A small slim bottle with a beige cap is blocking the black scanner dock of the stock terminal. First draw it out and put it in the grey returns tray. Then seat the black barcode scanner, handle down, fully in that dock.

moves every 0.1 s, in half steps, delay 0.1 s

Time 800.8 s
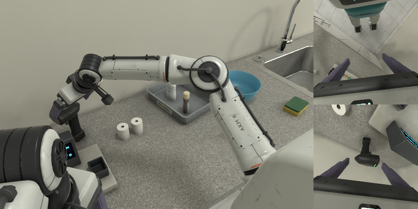C538 R421632418447577536443500418128e529578376 L471609287500600500475500403128e484557215

R474536518
R478532516
R484522511
R489514507
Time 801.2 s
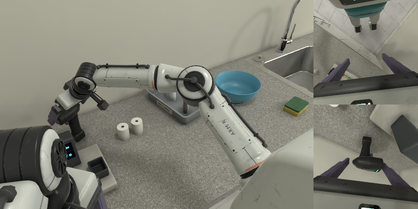C538 R415641422447577536443500418128e521585375 L471609287500600500475500403128e484557215

R495506504
hold
hold
R500500500500500500460
R500500500500500500460
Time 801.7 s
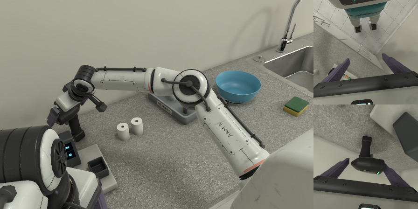C538 R414642423447577536443500418128e521585375 L471609287500600500475500403128e484557215

R500500500500500500460
R500500500500500500460
R500500500500500500460
R500500500500500500490
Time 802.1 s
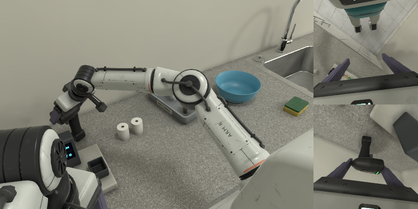C538 R414642423447577536443500418104e521585375 L471609287500600500475500403128e484557215

R500498500500500500490
R500490500500500500490
R500478500
R501458498500498500500
R507446498500496500500
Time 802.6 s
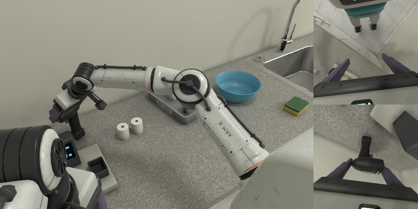C538 R414640423447577536444500417104e521585375 L470609287500600500475500403128e484557215

R518442496500488503500
R532450495500480500500
R546458490500472500500
R551464486500466500500
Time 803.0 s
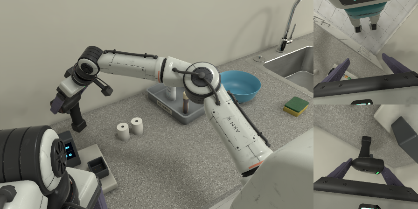C538 R420627422442577529456500410104e530581378 L470609287500600500475500403128e484557215

R554466486500464500500
R553468483498464499500
R551474474498464499500
R548482464500466500500
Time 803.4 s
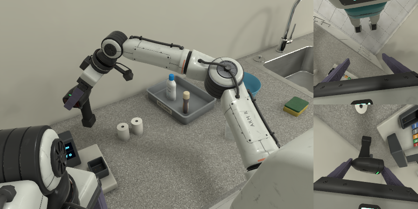C538 R432621418437577512482500402104e544584385 L471609287500600500475500403128e484557215

R544490453500466500500
R541496444498464499500
R533498437498464499500
R528500435500464500500
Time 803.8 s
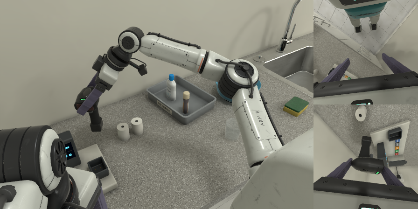C538 R441619406436577495508500400104e553588388 L471609287500600500475500403128e484557215

R514500433500464500500
R503500431498464499500
R494500429498464499500
R491498430500466500500
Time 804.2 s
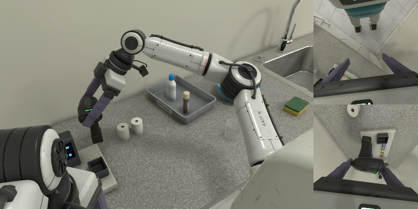C538 R442619391440577478535500406104e553588388 L470609287500600500475500403128e484557215

R497498432500470500500
R505498435500476500500
R516500444499486502500
R524498453499494502500
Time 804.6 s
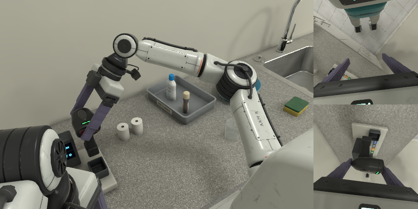C538 R443619377445577468551501414104e552588388 L470609287500600500475500403128e484557215

R523498467
R516498479
R507500491
hold
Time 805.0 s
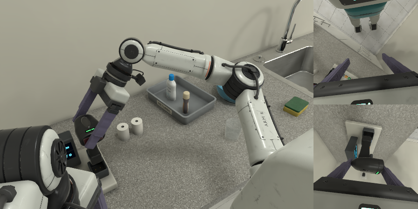C538 R446619372445576467552500414104e556589389 L470609287500600500475500403128e484557215

hold
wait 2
R498498499
hold
hold
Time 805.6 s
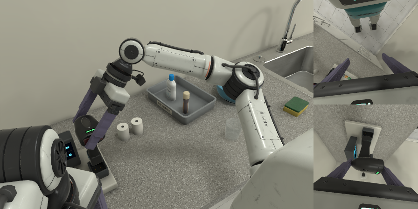C538 R446619372445576467552500414104e555589389 L470609287500600500475500403128e484557215

hold
R500504500
R501510498
R501518498
R501524498
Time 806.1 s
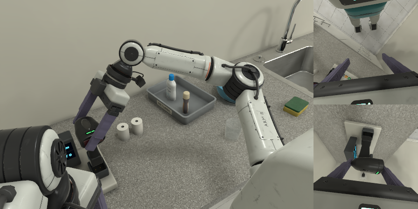C538 R446621372445576467552500414104e556590389 L470609287500600500475500403128e484557215

R501530498
R500530500
R500530500
R500528500
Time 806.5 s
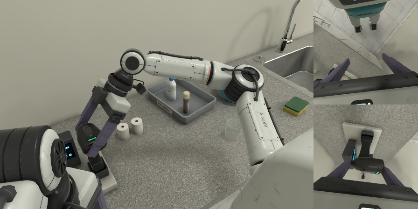C538 R446628372445576467552500414104e557593390 L471609287500600500475500403128e484557215

R500528500
R503526500
R502518501
R500512500
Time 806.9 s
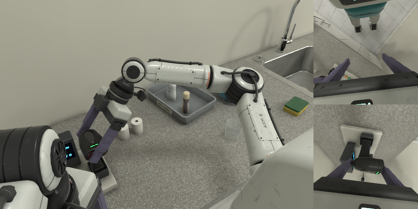C538 R446634372445576467552500414104e558595391 L470609287500600500475500403128e484557215

hold
hold
hold
R500508500498500499524
hold
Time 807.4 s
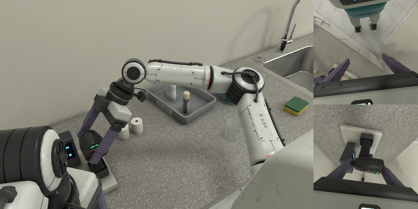C538 R446634372444576467551500414104e558595391 L471609287500600500475500403128e484557215

R500508500
hold
hold
hold
hold
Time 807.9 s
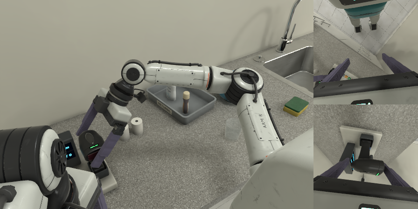C538 R446635372445577467552500414128e558595391 L470609287500600500475500403128e484557215

hold
R503496502
R509486507
R520470513
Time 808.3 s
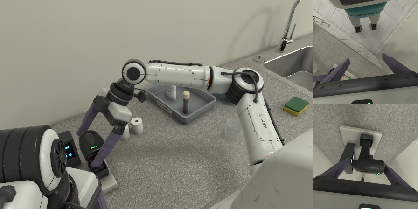C538 R447634372445577467551500414128e558595391 L470609287500600500475500403128e484557215

R532456517
R540446524
R543440526
R543440526
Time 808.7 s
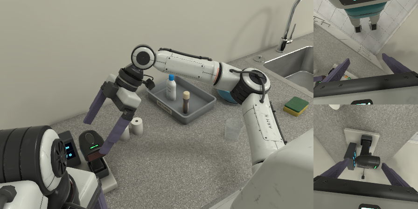C538 R455622377445576467551500414128e563596391 L471609287500600500475500403128e484557215

R542442525
R535452520
R525466514
R514482508
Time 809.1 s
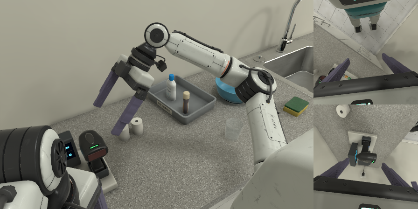C538 R462612381445576467551500414128e566595391 L471609287500600500475500403128e484557215

R505492504
hold
hold
hold
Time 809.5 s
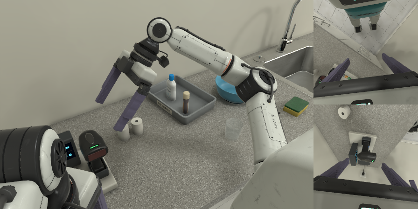C538 R464611382445576467552500414128e566594391 L471609287500600500475500403128e484557215

hold
hold
hold
hold
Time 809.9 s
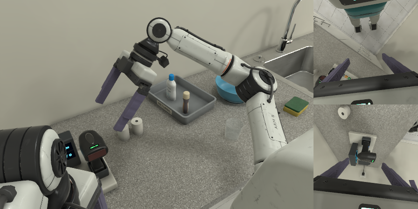C538 R464611382445576467552500414128e566594391 L471609287500600500475500403128e484557215

hold
hold
hold
hold
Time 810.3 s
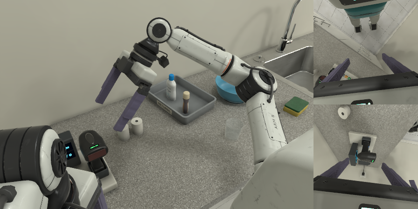C538 R464611382445576467552500414128e566594391 L471609287500600500475500403128e484557215

done
